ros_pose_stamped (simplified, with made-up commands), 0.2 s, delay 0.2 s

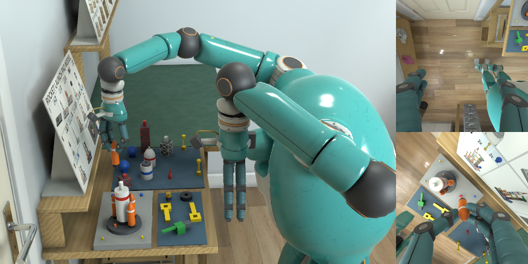R 559 -67 232, 2 0 -100, 74 -67 1, 9, tips 0 -13 145, 12 15 146, -12 12 146. L 259 390 369, 0 0 -100, 0 -100 0, 126, tips 0 75 145, 12 -74 147, -12 -74 147. Base. Camera 338 1277 941, -1 -90 -44, -100 1 0
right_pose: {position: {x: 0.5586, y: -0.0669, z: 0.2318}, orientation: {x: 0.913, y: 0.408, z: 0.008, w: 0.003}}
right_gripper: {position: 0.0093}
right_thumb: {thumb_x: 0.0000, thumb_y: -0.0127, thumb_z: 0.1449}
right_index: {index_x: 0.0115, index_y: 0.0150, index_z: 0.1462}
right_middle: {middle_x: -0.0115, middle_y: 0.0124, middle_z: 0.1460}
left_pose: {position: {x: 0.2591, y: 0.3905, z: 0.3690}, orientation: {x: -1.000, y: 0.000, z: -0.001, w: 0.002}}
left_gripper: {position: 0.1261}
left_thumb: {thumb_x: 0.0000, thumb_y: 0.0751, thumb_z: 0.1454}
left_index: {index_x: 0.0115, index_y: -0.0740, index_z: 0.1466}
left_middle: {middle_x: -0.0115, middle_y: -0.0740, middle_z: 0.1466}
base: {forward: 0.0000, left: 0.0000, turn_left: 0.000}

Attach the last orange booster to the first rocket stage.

right_pose: {position: {x: 0.5595, y: 0.0341, z: 0.2295}, orientation: {x: 0.852, y: 0.524, z: 0.008, w: 0.003}}
right_gripper: {position: 0.0000}
right_thumb: {thumb_x: 0.0000, thumb_y: 0.0033, thumb_z: 0.1379}
right_index: {index_x: 0.0115, index_y: -0.0005, index_z: 0.1401}
right_middle: {middle_x: -0.0115, middle_y: 0.0009, middle_z: 0.1415}
left_pose: {position: {x: 0.2593, y: 0.3906, z: 0.3685}, orientation: {x: -1.000, y: 0.000, z: -0.001, w: 0.001}}
base: {forward: -0.0001, left: -0.0001, turn_left: 0.000}
